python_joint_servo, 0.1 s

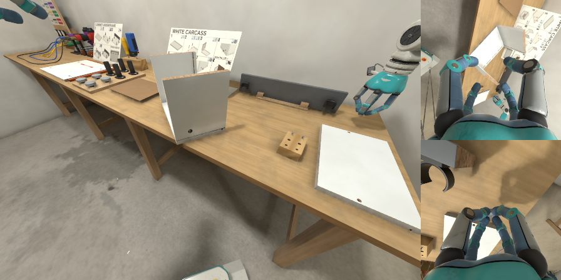R joints 41 68 -50 45 88 -73 143, 441 -659 68, 0 0 -100, -95 -33 0, 9, tips 0 -11 123, 11 0 123, 0 12 123, -12 0 123. L joints 70 62 -51 117 -108 69 90, 505 158 343, 51 -37 -78, 84 40 36, 61, tips 0 37 123, 37 0 123, 0 -37 124, -37 0 123. Torso joints 522. Base. Head -15 42. Camera 157 -22 323, 72 -19 -67, -26 -97 0
right.servo_j([0.710, 1.190, -0.878, 0.788, 1.534, -1.268, 2.489])
right.gripper.move(0.009)
right.move_thumb(0.000, -0.011, 0.123)
right.move_index(0.011, 0.000, 0.123)
right.move_middle(0.000, 0.012, 0.123)
right.move_ring(-0.012, 0.000, 0.123)
left.servo_j([1.223, 1.078, -0.899, 2.049, -1.880, 1.204, 1.574])
left.gripper.move(0.061)
left.move_thumb(0.000, 0.037, 0.123)
left.move_index(0.037, 0.000, 0.123)
left.move_middle(0.000, -0.037, 0.124)
left.move_ring(-0.037, 0.000, 0.123)
torso.move(0.522)
base.move(0.000, 0.000, 0.000)
head.move(-0.261, 0.733)

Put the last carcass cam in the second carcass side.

right.servo_j([0.713, 1.198, -0.876, 0.798, 1.534, -1.276, 2.493])
right.gripper.move(0.000)
right.move_thumb(0.000, -0.005, 0.120)
right.move_index(0.003, 0.000, 0.119)
right.move_middle(0.000, 0.003, 0.119)
right.move_ring(-0.004, 0.000, 0.119)
left.move_middle(0.000, -0.037, 0.123)
head.move(-0.259, 0.733)
